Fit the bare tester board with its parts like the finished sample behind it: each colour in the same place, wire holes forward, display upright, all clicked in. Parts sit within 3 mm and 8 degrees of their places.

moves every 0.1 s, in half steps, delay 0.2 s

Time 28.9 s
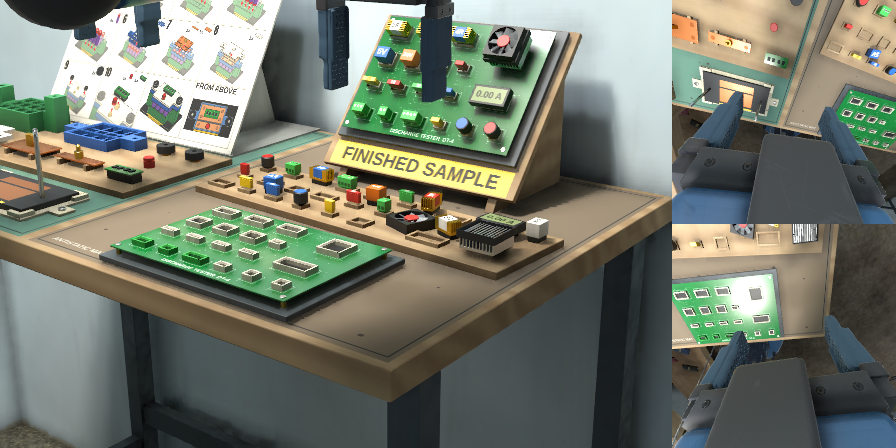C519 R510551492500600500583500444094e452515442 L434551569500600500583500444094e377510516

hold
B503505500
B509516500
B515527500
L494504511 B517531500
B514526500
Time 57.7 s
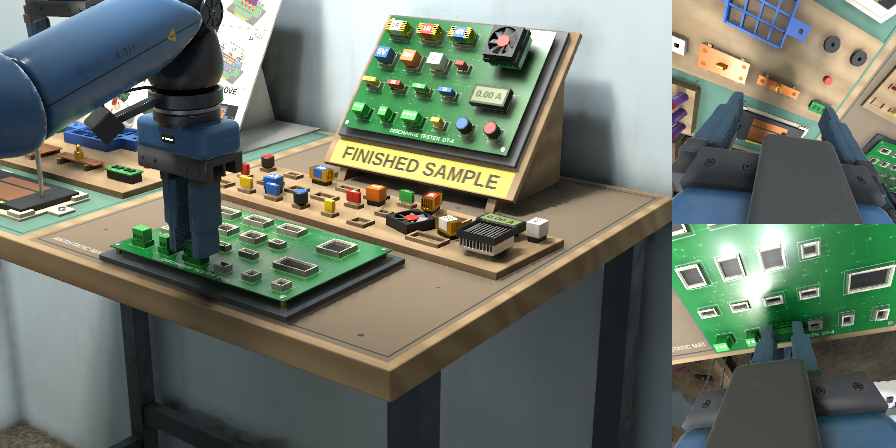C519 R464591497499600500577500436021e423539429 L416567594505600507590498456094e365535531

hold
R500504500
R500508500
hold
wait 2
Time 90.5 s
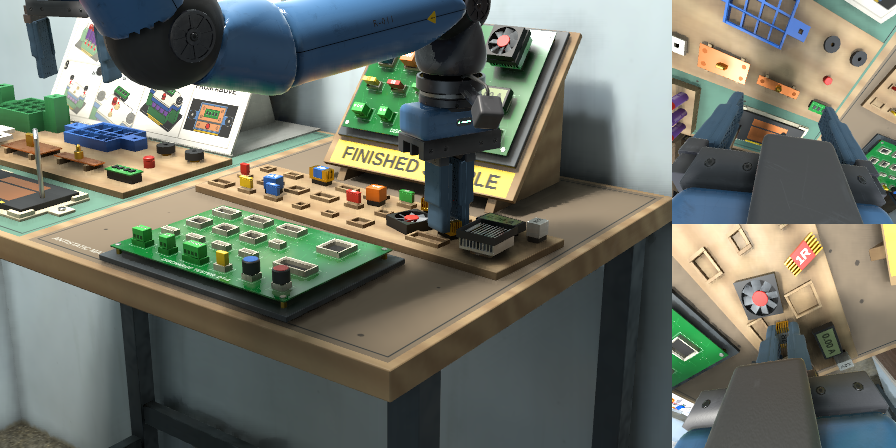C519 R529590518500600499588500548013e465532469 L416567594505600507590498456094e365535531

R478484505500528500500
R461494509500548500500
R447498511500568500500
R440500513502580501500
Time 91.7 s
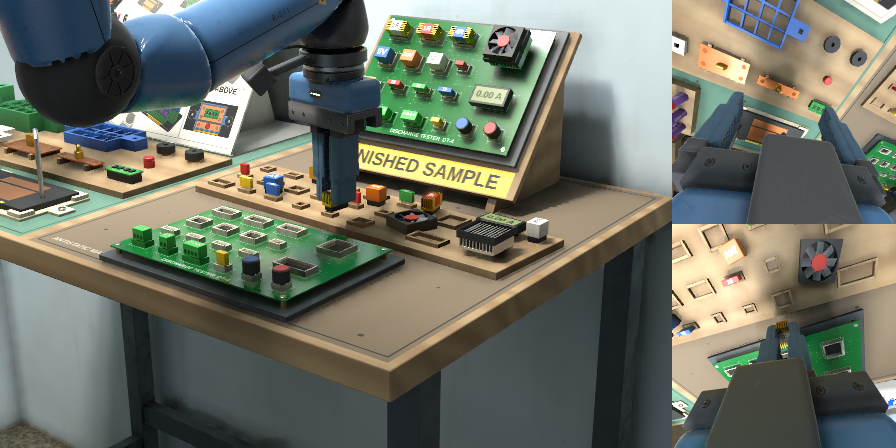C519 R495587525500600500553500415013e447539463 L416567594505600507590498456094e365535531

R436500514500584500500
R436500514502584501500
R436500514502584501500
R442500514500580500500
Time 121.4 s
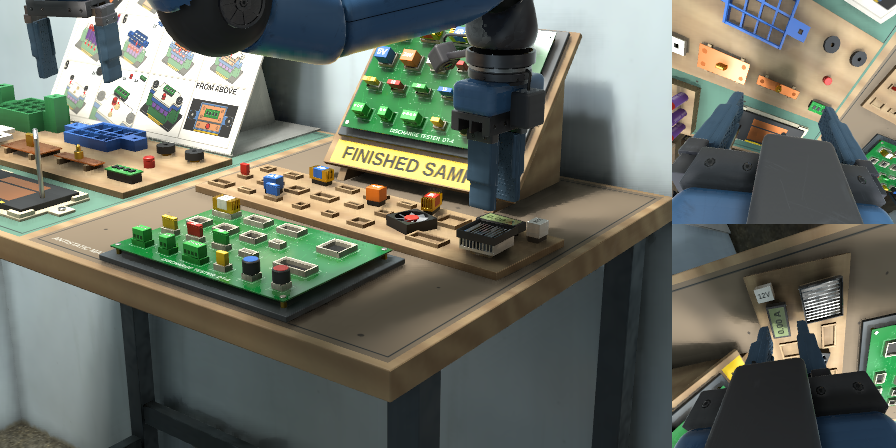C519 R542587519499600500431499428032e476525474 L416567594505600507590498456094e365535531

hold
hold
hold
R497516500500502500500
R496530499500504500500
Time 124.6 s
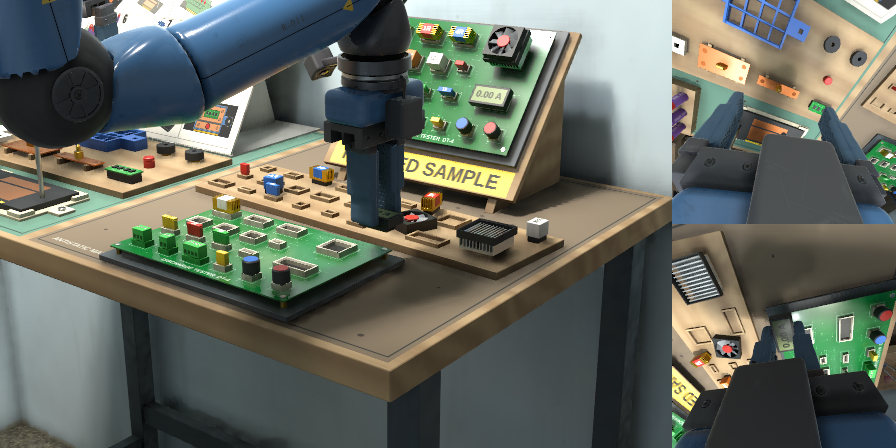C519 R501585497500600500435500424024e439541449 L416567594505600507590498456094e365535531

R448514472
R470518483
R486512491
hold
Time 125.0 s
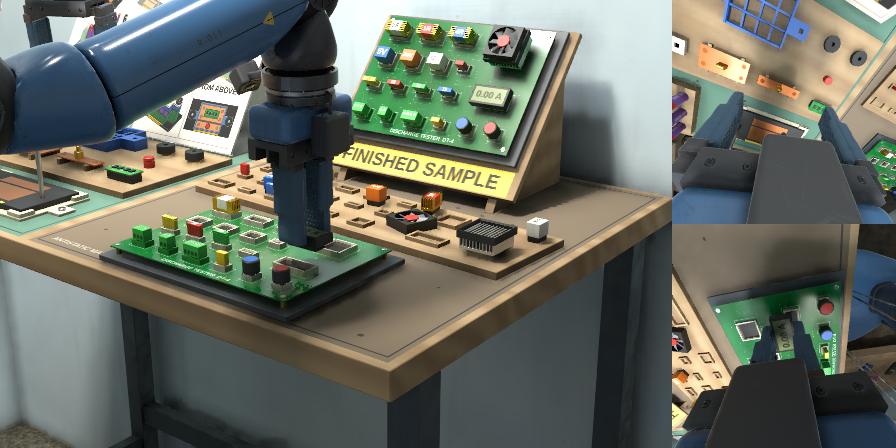C519 R489587491500600501437501423024e428541441 L416566594505600507590498456094e365535531

hold
hold
R498506499
R500512497500498500500
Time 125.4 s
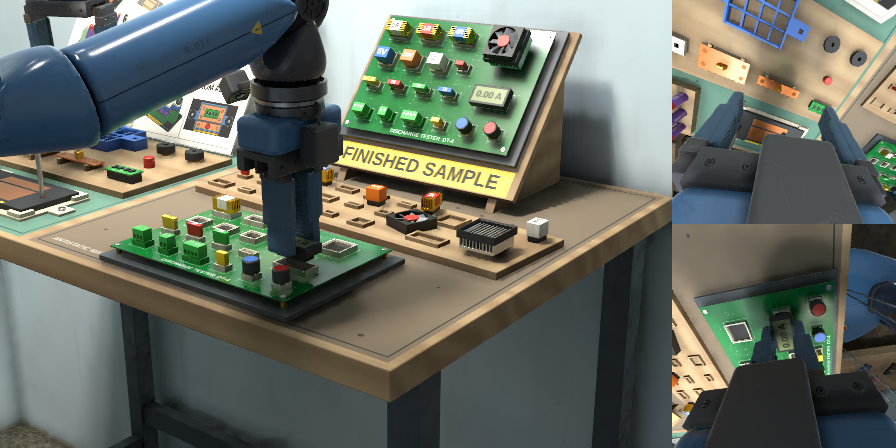C519 R489588490500600501437501423024e427541440 L416567594505600507590498456094e365535531

R501518498
R500520500
R500512500
hold
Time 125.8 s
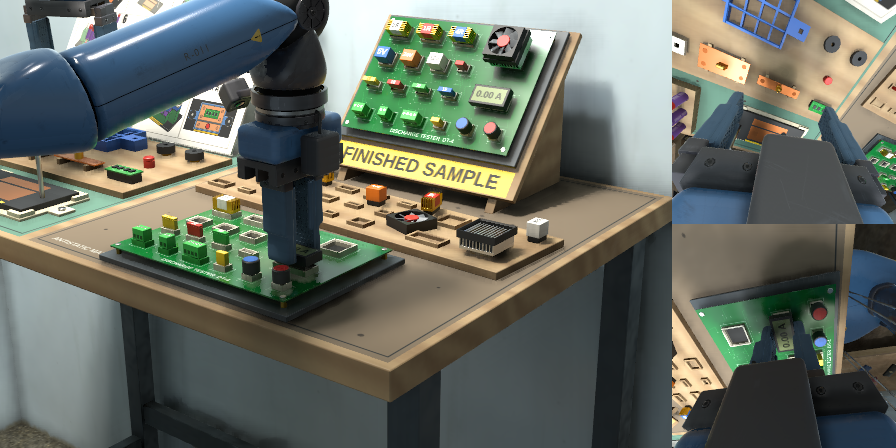C519 R489591490500600501437500422024e427541440 L416566594505600507590498456094e365535531

R500506500500500500500
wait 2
R500502500
R500498500
hold
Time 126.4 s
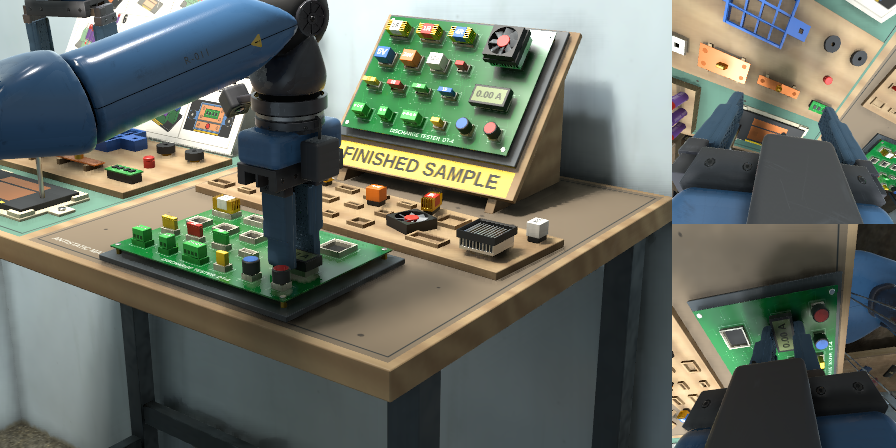C519 R489591490500600500437500422024e427541440 L416567594505600507590498456094e365535531

hold
hold
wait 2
R500498500500500500514
R500498500500500500508
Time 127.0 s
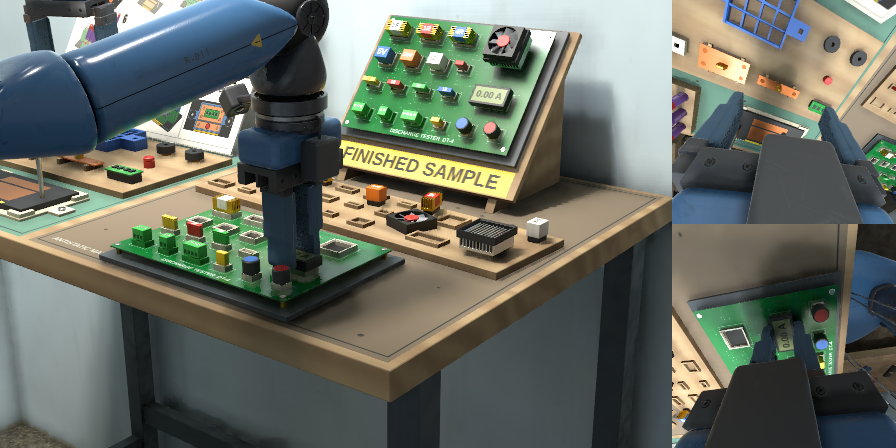C519 R489591490500600500437500422024e427541440 L416567594505600507590498456094e365535531

hold
hold
hold
hold
hold
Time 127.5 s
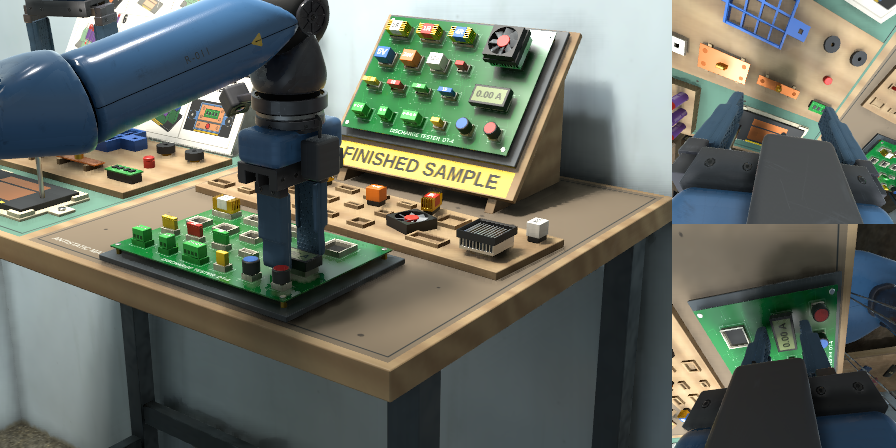C519 R489591490500600500437500422032e427541440 L416567594505600507590498456094e365535531

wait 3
R498482499
R502466501500500500494
R513476506
R529492511
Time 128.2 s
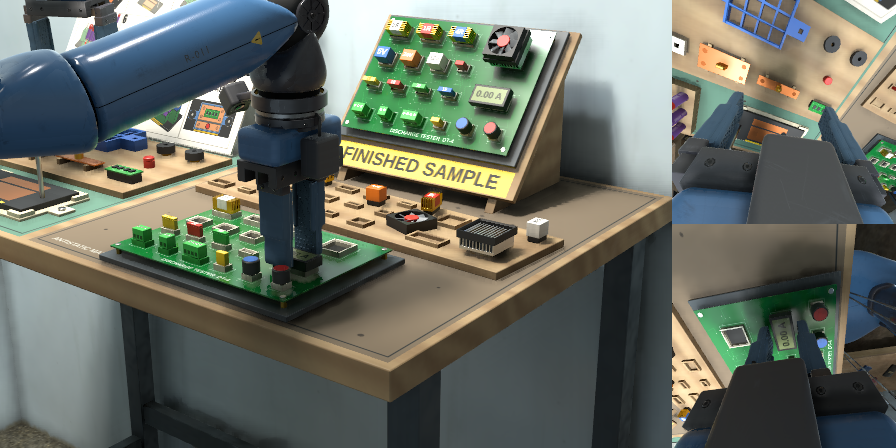C519 R489588490500600501437500422032e428541440 L416567594505600507590498456094e365535531

R553500518
R572500526
R583500532
R587500533
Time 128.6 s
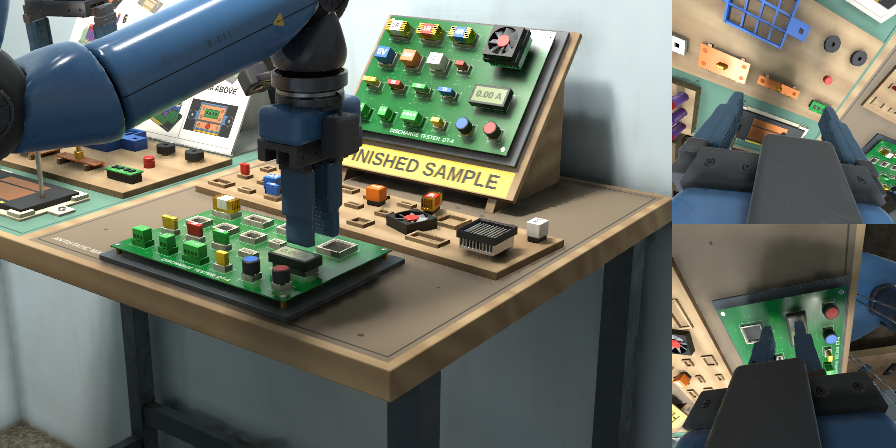C519 R498586493500600500437500422026e437541448 L416566594506600507590498456094e365535531

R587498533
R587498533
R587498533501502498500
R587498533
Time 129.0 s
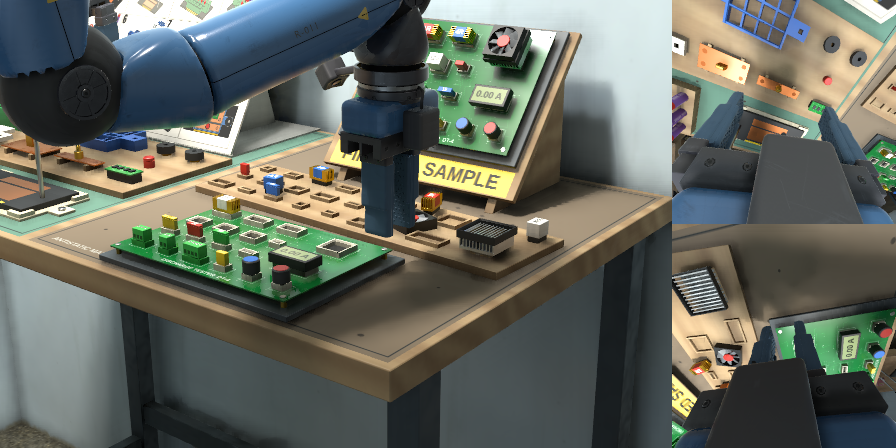C519 R519586502499600500437500422026e454538458 L416567594505600507590498456094e365535531

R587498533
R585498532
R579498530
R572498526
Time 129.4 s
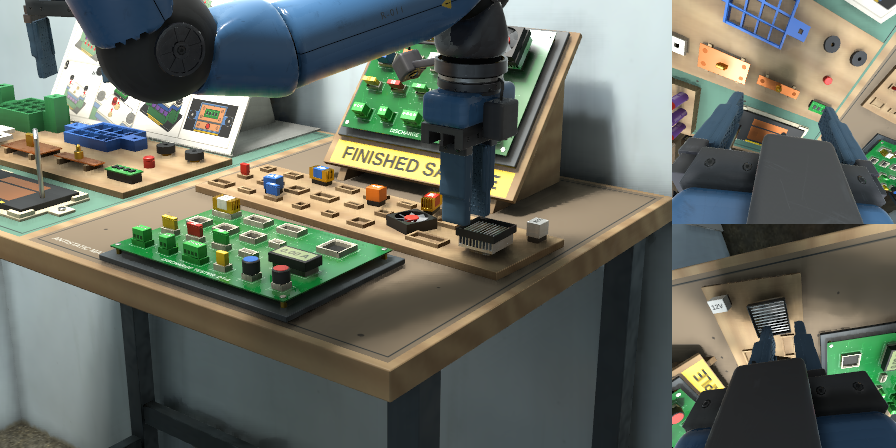C519 R537586508499600501437500423026e471530468 L416567594505600507590498456094e365535531

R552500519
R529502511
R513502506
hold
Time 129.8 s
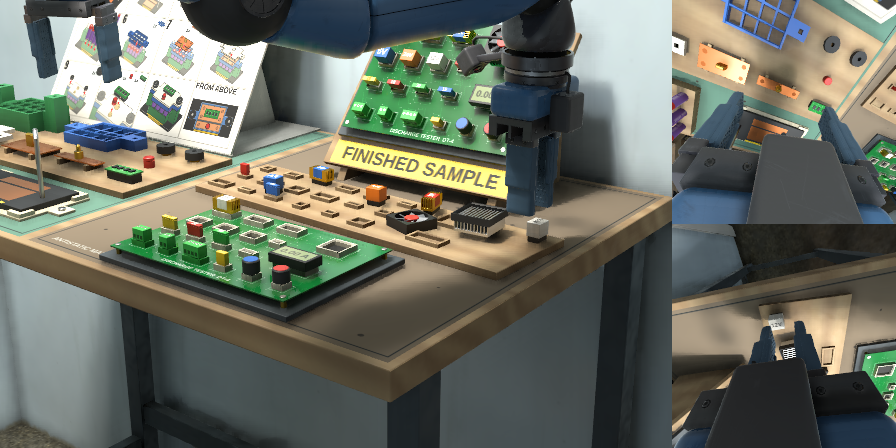C519 R550587513499600501437500423026e482522473 L416567594505600507590498456094e365535531

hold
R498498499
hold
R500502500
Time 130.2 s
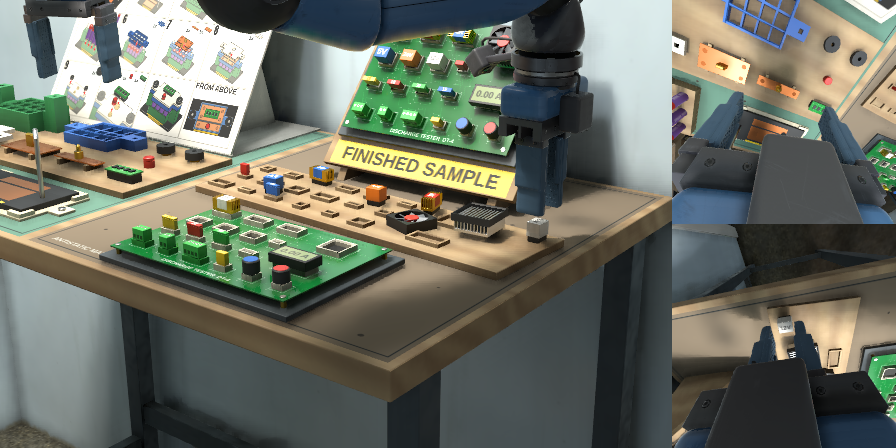C519 R551587514500600501437501423026e482522473 L416567594505600507590498456094e365535531

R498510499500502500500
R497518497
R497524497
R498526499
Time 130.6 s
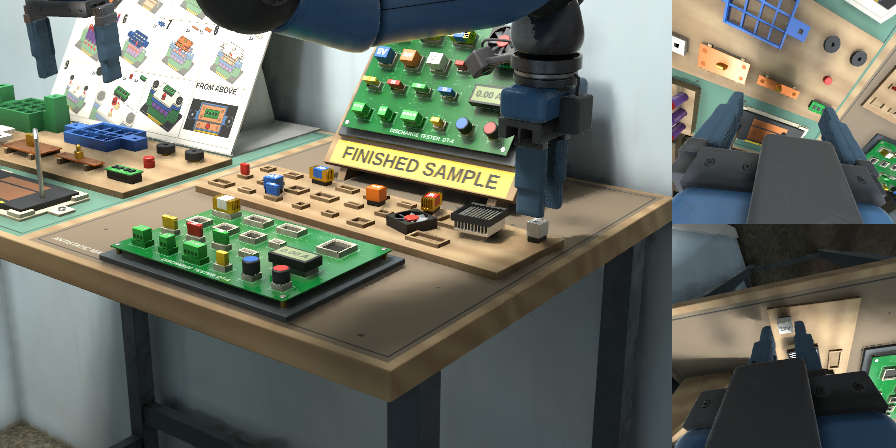C519 R551589513500600501436501423026e482522473 L416567594505600507590498456094e365535531

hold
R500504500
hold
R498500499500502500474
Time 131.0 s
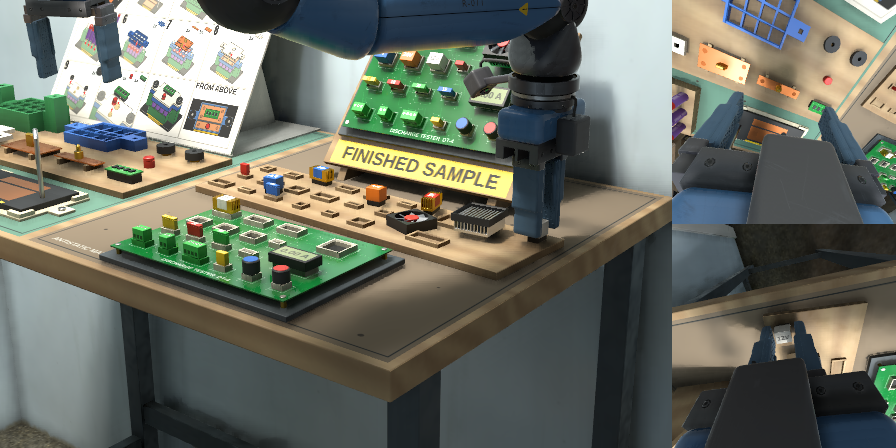C519 R551592513500600501436501423026e483522473 L416567594505600507590498456094e365535531

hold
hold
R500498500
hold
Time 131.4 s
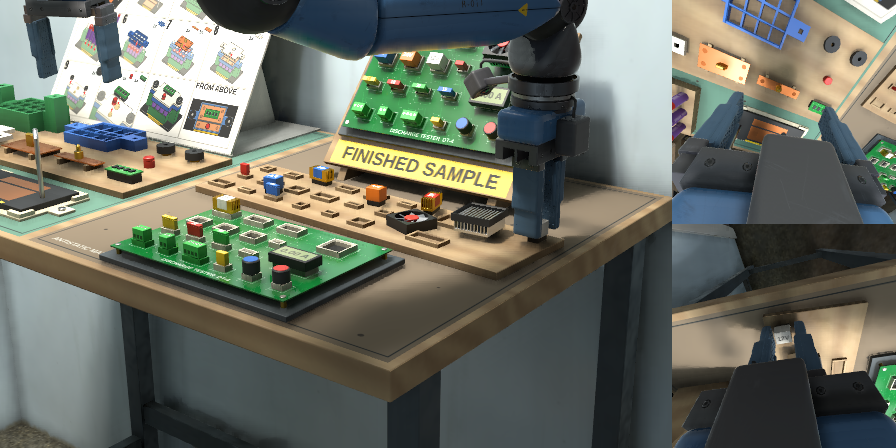C519 R551593513500600501435501424019e483522473 L416567594505600507590498456094e365535531

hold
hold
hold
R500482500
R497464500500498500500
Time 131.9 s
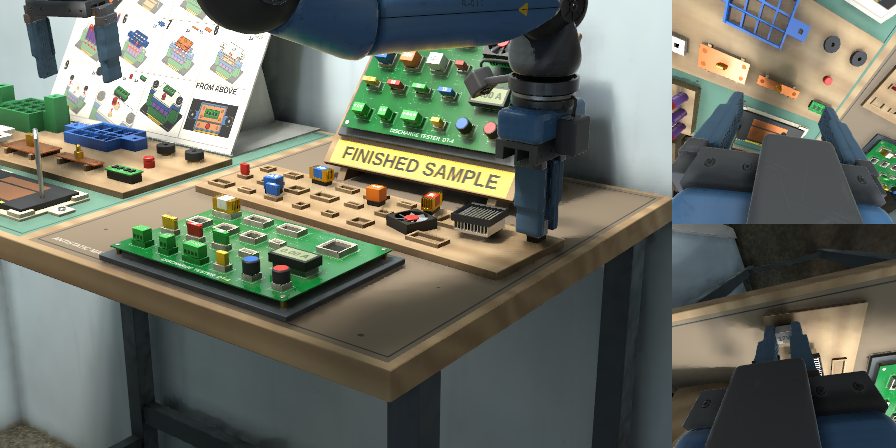C519 R551592513500600501435501424018e483522473 L416567594505600507590498456094e365535531

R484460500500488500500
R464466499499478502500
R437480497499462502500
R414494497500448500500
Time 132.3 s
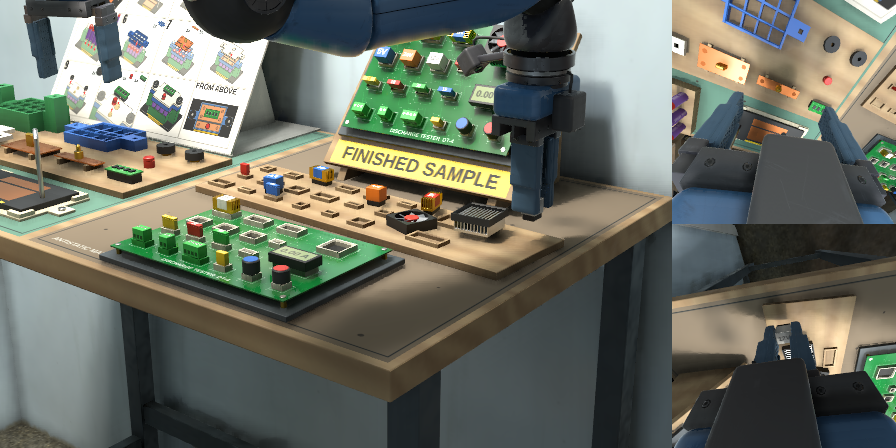C519 R547585513500600501442500418018e479525472 L416567594505600507590498456094e365535531

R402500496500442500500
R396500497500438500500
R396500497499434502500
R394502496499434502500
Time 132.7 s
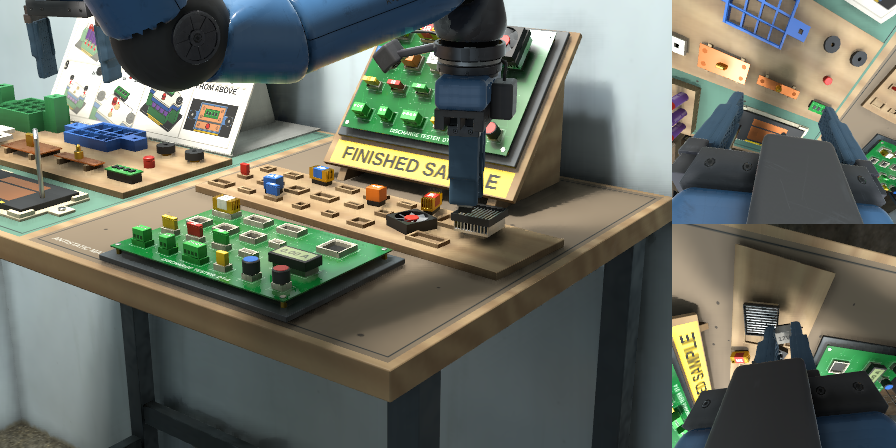C519 R527584513500600501482501402018e462534466 L416567594505600507590498456094e365535531

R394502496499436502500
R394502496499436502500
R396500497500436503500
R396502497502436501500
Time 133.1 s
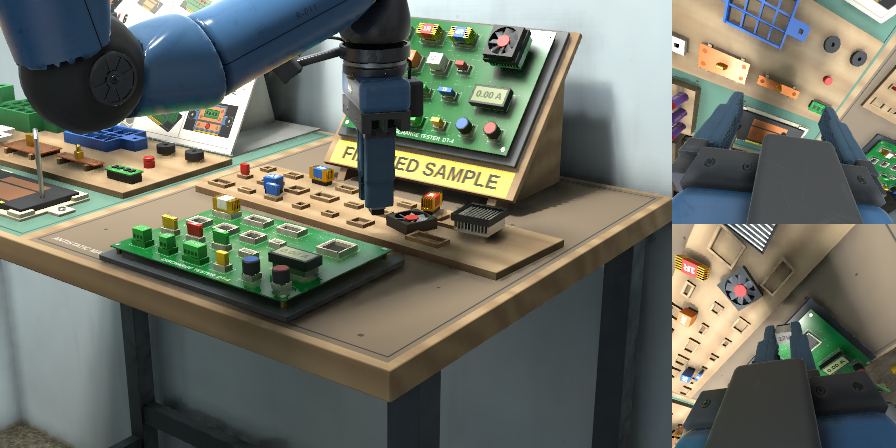C519 R501584512500600500537500407018e446539458 L416567594505600507590498456094e365535531

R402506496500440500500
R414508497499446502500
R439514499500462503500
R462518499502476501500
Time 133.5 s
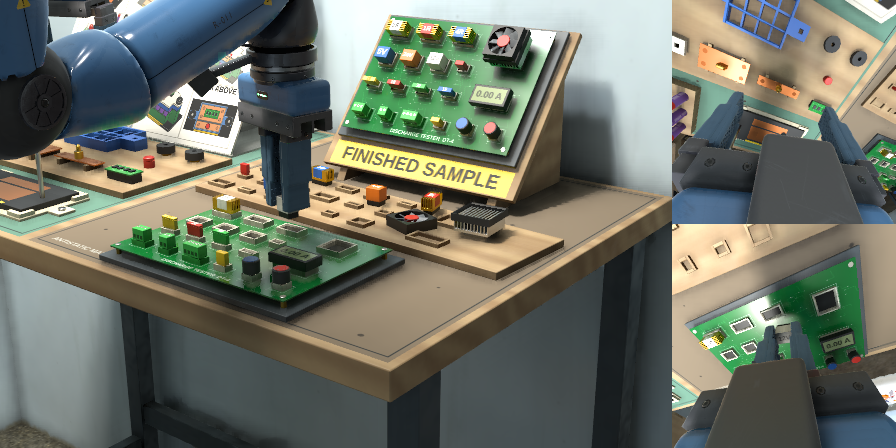C519 R480585511500600500573500431018e436541448 L416566594505600507590498456094e365535531

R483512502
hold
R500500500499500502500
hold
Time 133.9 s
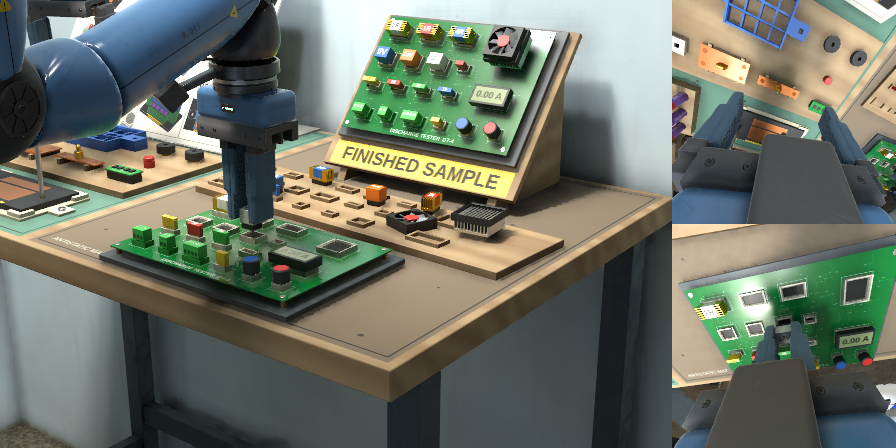C519 R477587511500600500577500437018e434541445 L416567594505600507590498456094e365535531

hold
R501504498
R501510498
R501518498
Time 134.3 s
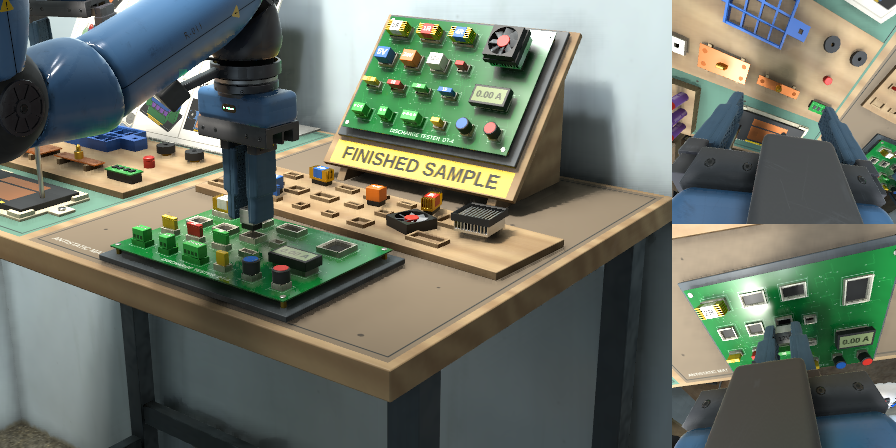C519 R477587511499600500577500437018e434541446 L416567594505600507590498456094e365535531

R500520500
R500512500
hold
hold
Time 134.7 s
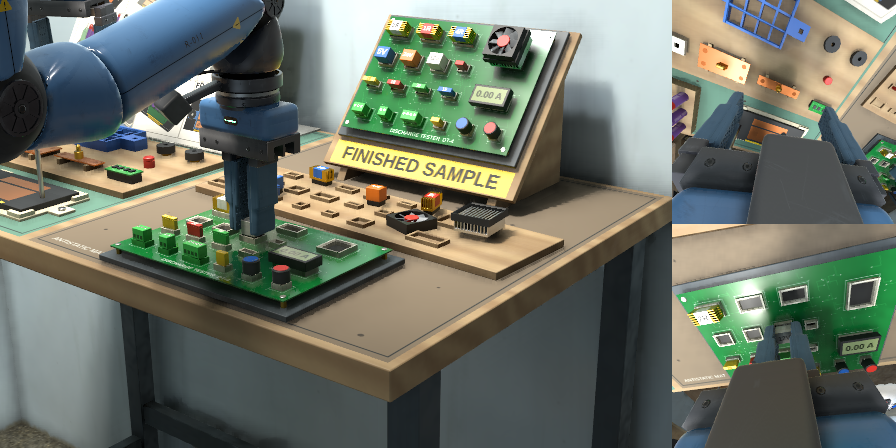C519 R477590511499600500577501437018e434541445 L416566594505600507590498456094e365535531

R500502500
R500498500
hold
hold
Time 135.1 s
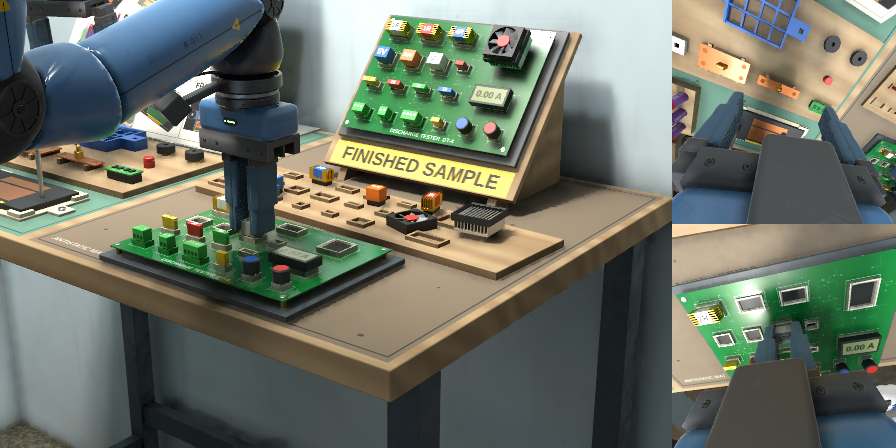C519 R477590511499600500577501437018e434541445 L416567594505600507590498456094e365535531

hold
hold
hold
R500498500500500500514
R500498500500500500508
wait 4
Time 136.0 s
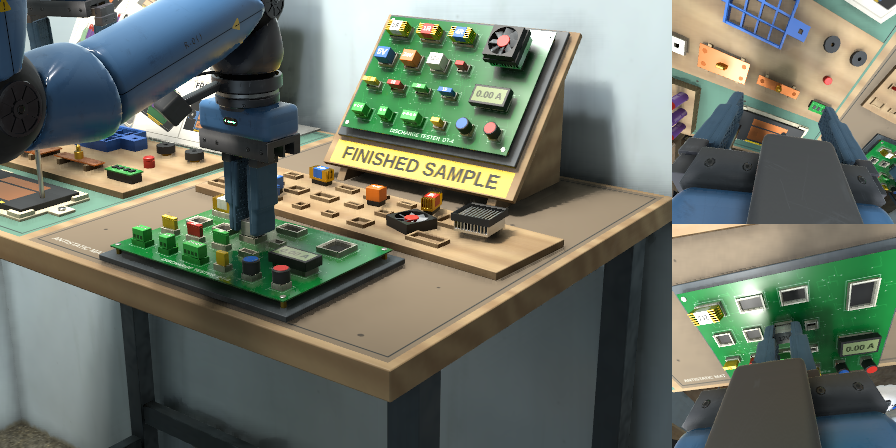C519 R477590511499600500577501437026e434541445 L416567594505600507590498456094e365535531

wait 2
R500482497
R499468502500500500497
R499476517
R502492535
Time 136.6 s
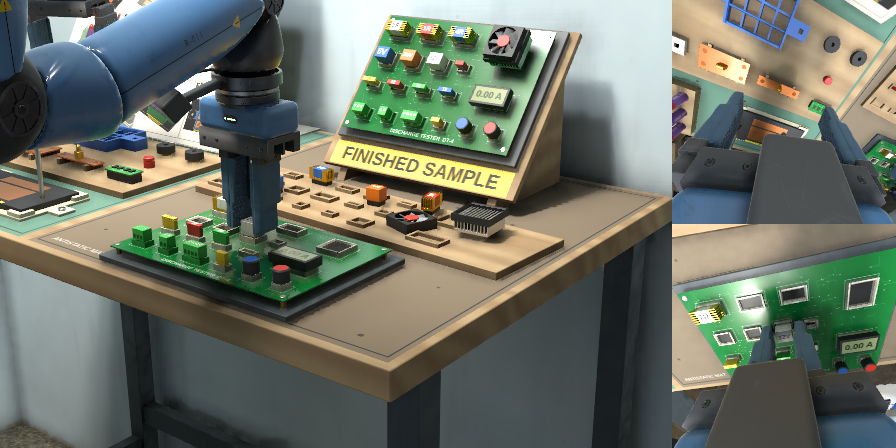C519 R477588511499600500577501437026e434541446 L416567594505600507590498456094e365535531

R503500562500502500500
R502500585500504500500
R502500598500506500500
R502500601
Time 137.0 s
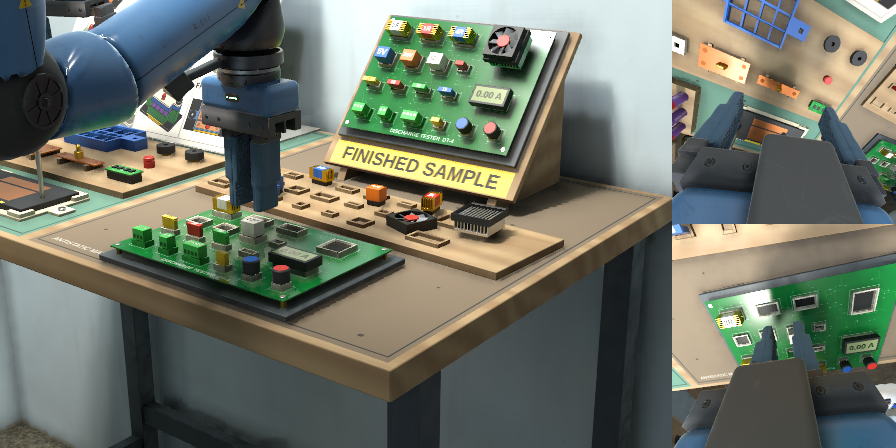C519 R478586521499600500577500436023e439540456 L416566594505600507590498456094e365535531

R502498595500504500500
R501498584
R501504561503502500500
R501510537
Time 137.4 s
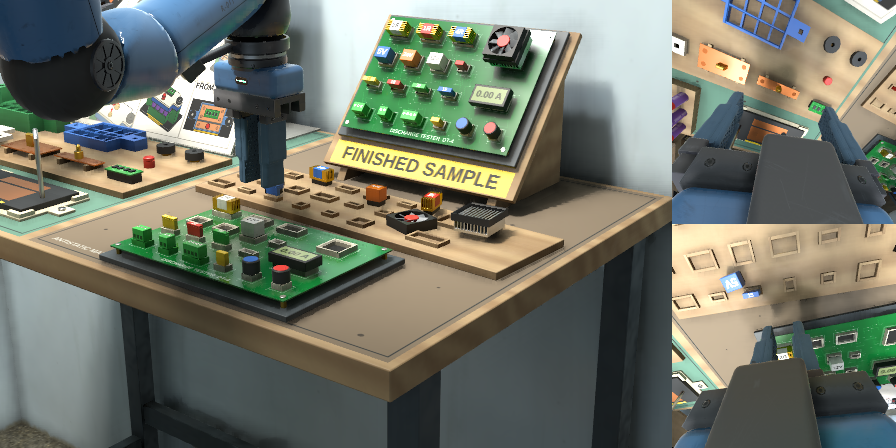C519 R478586545500600499574500433023e446536473 L416567594505600507590498456094e365535531

R500508516
hold
R500498500
hold
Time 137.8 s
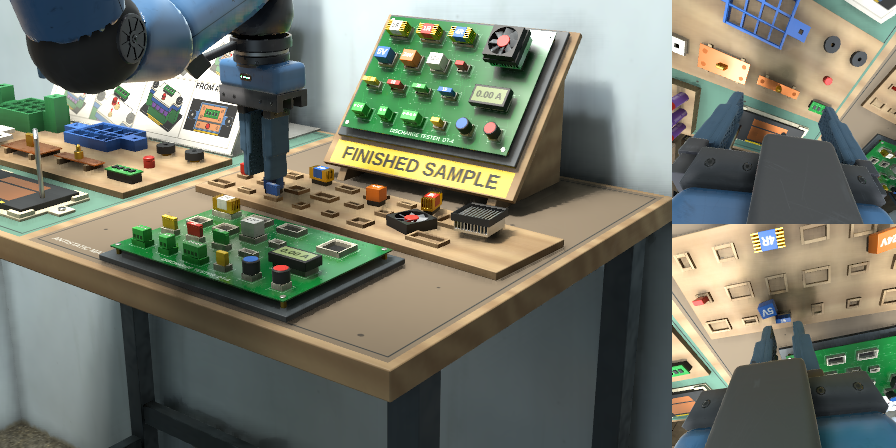C519 R478588550500600500574500433023e447534477 L416567594505600507590498456094e365535531

hold
hold
R501514498500502500500
R501526498
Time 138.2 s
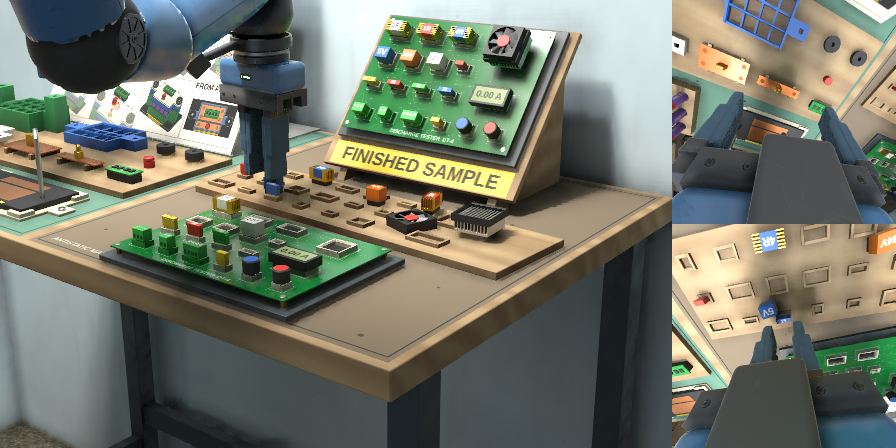C519 R478587550500600500574500433023e447534477 L416567594505600507590498456094e365535531

R501526498
R500518500
R500510500
hold
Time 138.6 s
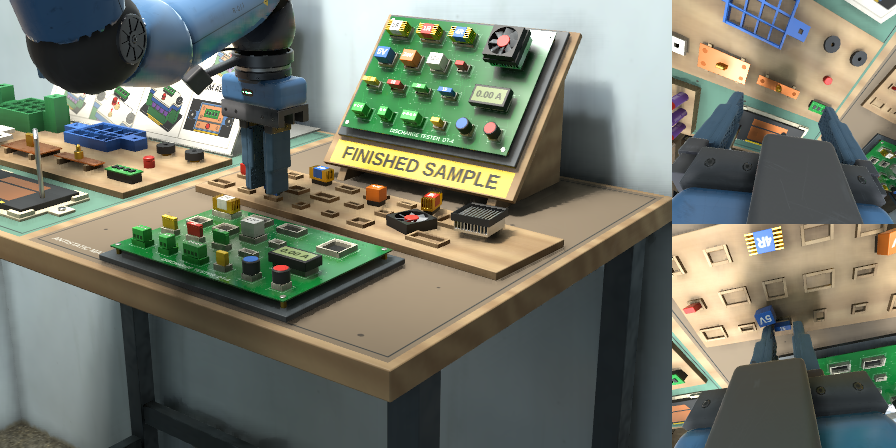C519 R479593550499600500573500432023e447535477 L416567594505600507590498456094e365535531

hold
R498498499500500500477
hold
R500500500
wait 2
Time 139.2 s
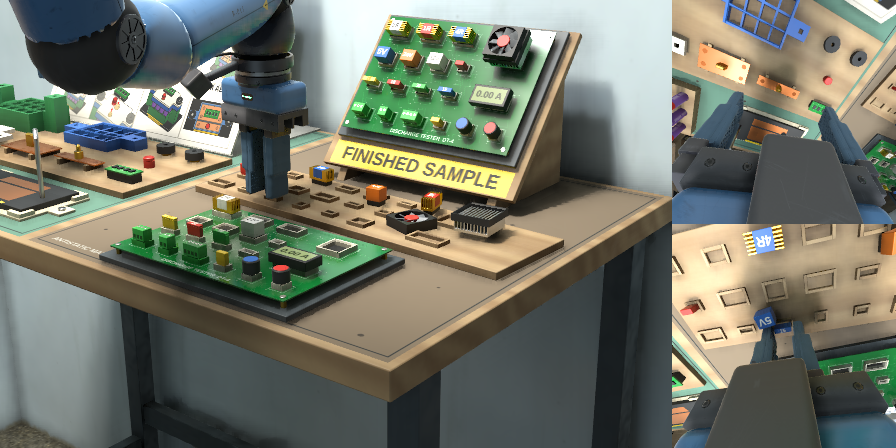C519 R479593550500600500573500432023e447535477 L416567594505600507590498456094e365535531

hold
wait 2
R500480500
R500462497
R499454486
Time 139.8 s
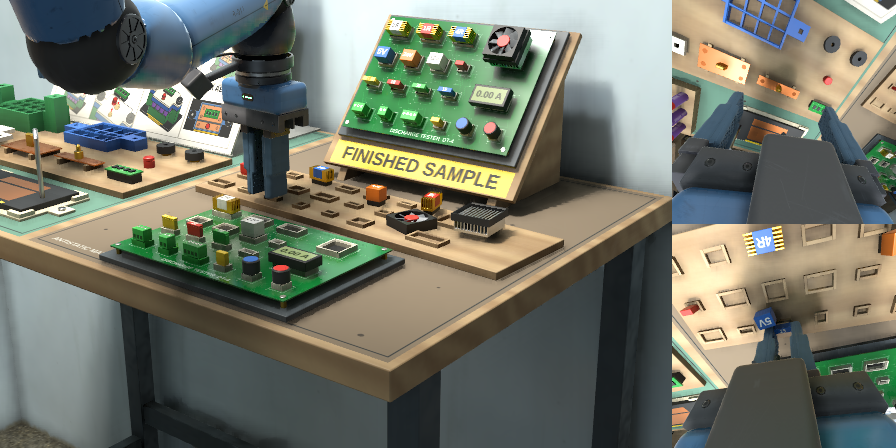C519 R479593550499600500573500432018e447535477 L416567594505600507590498456094e365535531

R497454469
R497470448500498500500
R498490428
R498500415497496500500
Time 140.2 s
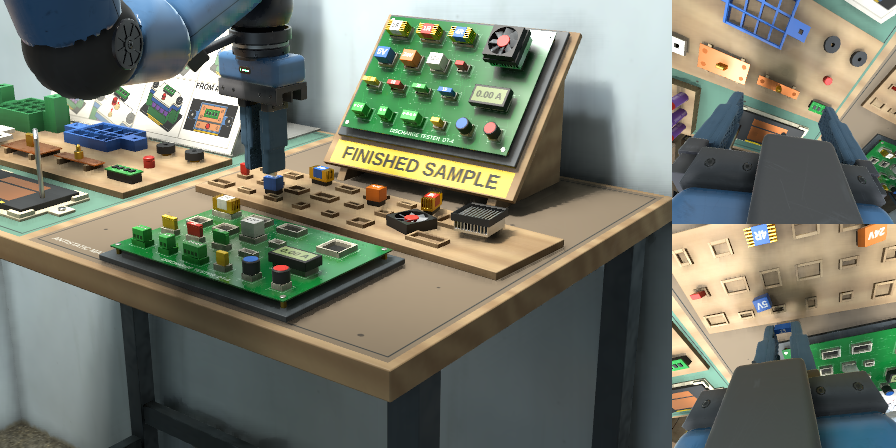C519 R478583546500600501574501432018e446537471 L416567594505600507590498456094e365535531

R495502412
R496502411500498500500
R496500411500498500500
R495500412498496499500
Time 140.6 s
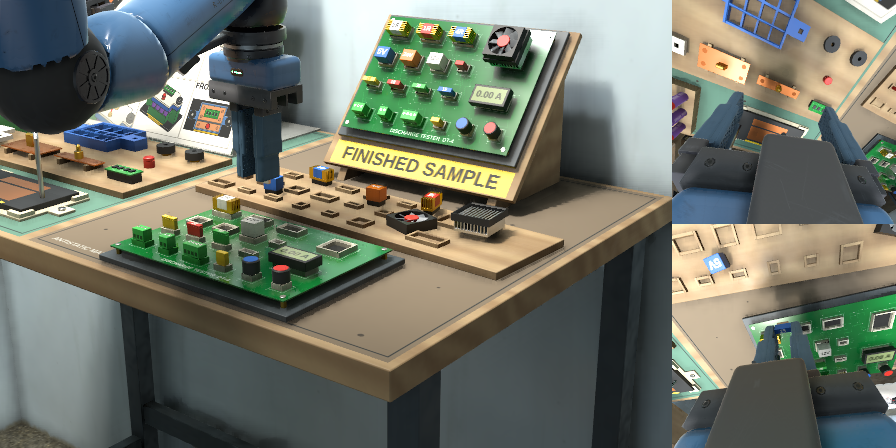C519 R477583524500600500575501434018e439540456 L416567594505600507590498456094e365535531

R496502414
R497510419499498502500
R496520429499498502500
R497524448
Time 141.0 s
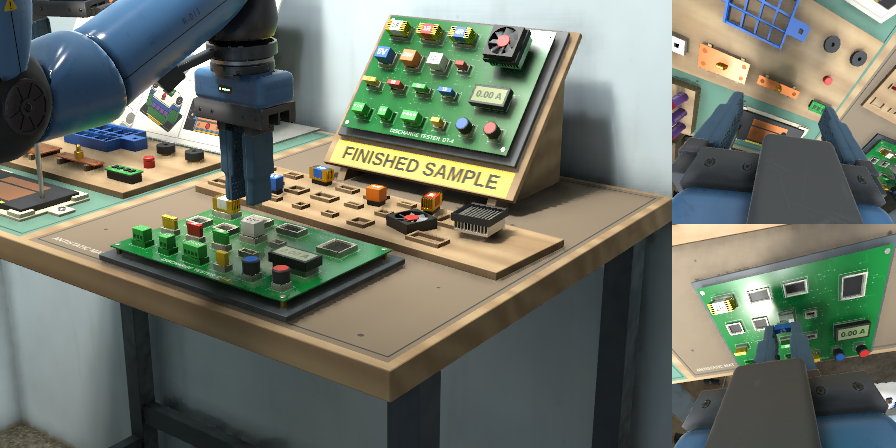C519 R476583507500600500577500436018e431541442 L416567594505600507590498456094e365535531

R498520467498498499500
R499510486
hold
R500500500
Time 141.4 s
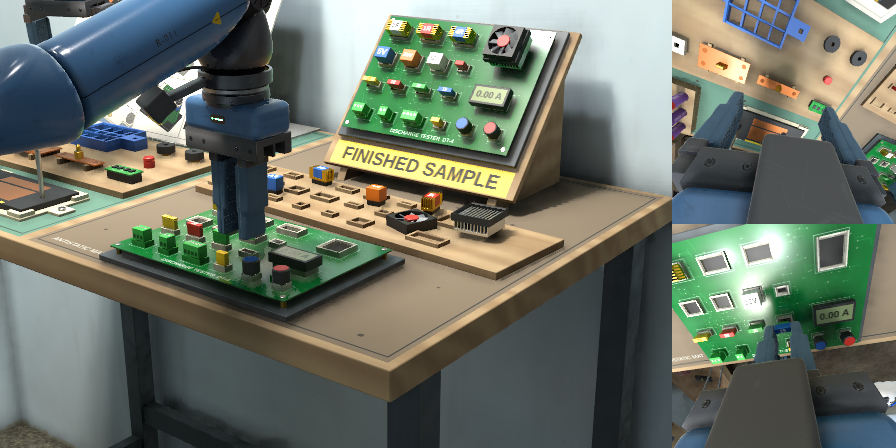C519 R476587497499600500578500437018e426540436 L416567594505600507590498456094e365535531

hold
hold
R502506501
R502512501
R500518500
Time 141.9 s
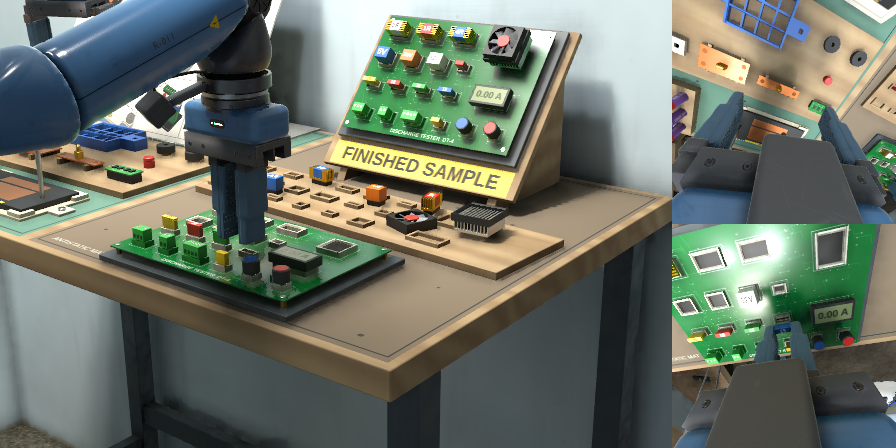C519 R476588497499600499578500437018e426540436 L416567594505600507590498456094e365535531

R500520500
R500512500
hold
hold
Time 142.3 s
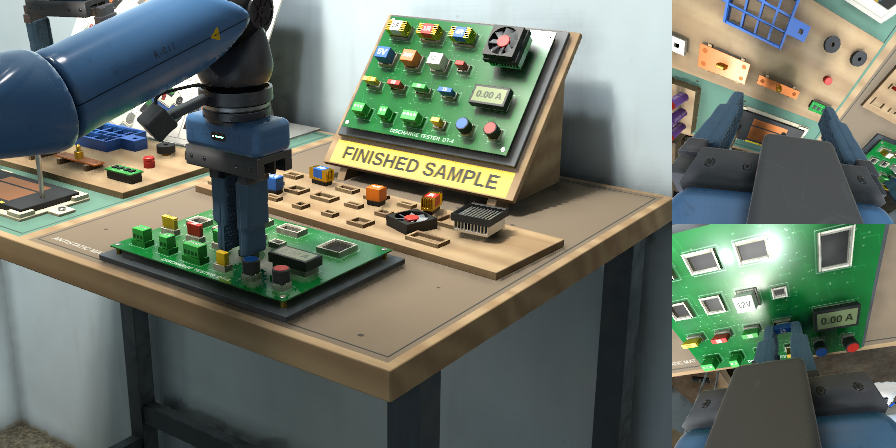C519 R476591497500600500578500437018e426540436 L416566594506600507590498456094e365535531

hold
R502502501
R500498500
hold
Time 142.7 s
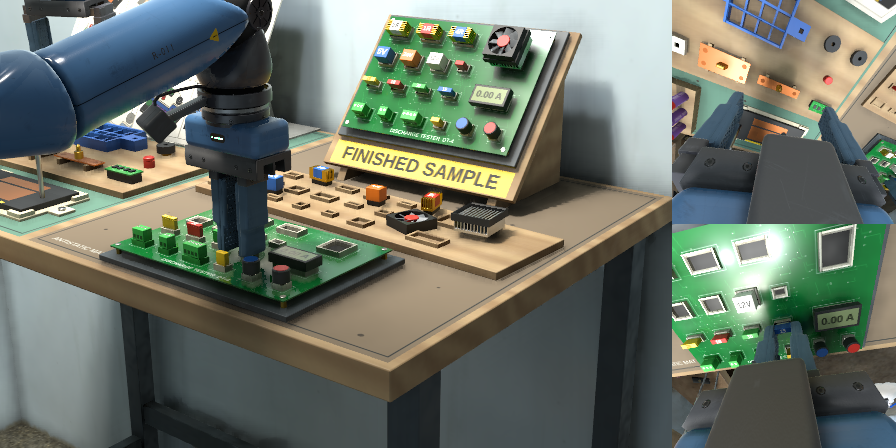C519 R476591497499600500578500437018e426540436 L416567594506600507590498456094e365535531

hold
hold
hold
hold
R502498501500500500514
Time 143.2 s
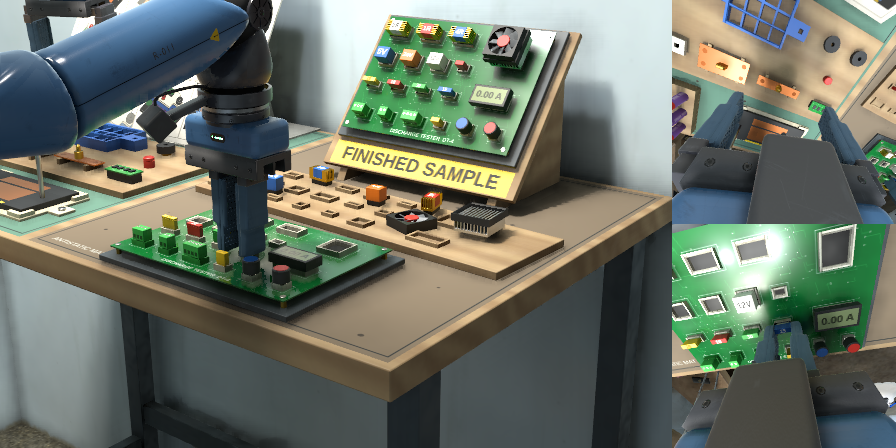C519 R476591497499600499578500437018e426540436 L416566594505600507590498456094e365535531

R502498501500500500505
hold
hold
hold
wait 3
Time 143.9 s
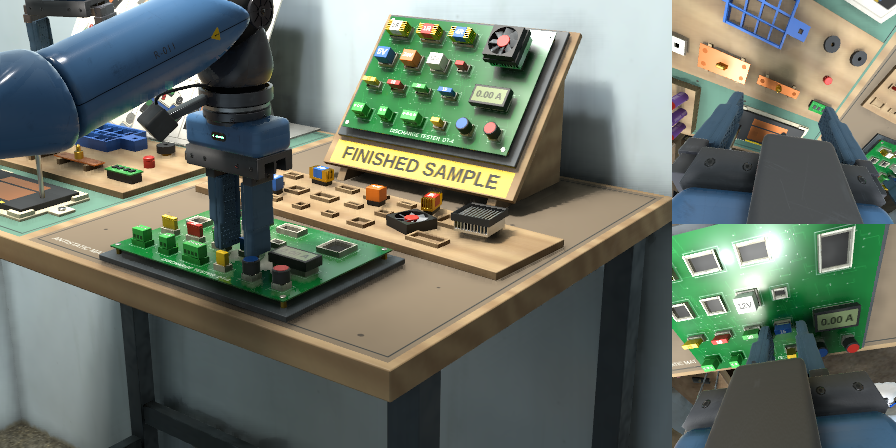C519 R476591497500600500578500437023e426540436 L416567594505600507590498456094e365535531

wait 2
R498482499
R499466502500502500500
R500474516500512500500
R503490534500524500500
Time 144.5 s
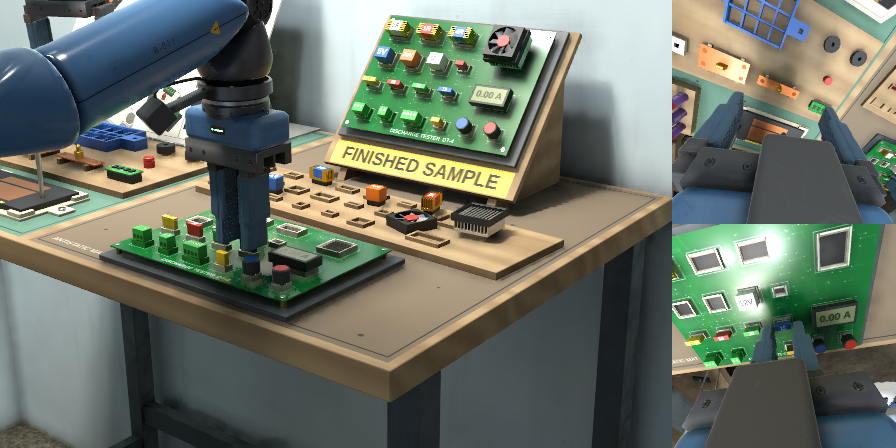C519 R476587498500600500577500437023e426541436 L416567594505600507590498456094e365535531

R505498559500542500500
R508500582500558500500
R507500594500566500500
R506500599502568501500
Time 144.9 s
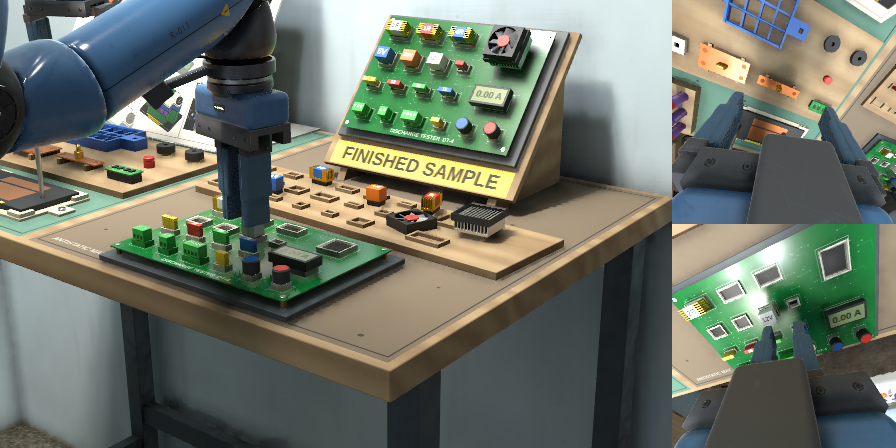C519 R477586513500600499549500413023e433541445 L416566594505600507590498456094e365535531

R505498600502570501500
R505498600503570500500
R505498600501570498500
R506498599500570500500
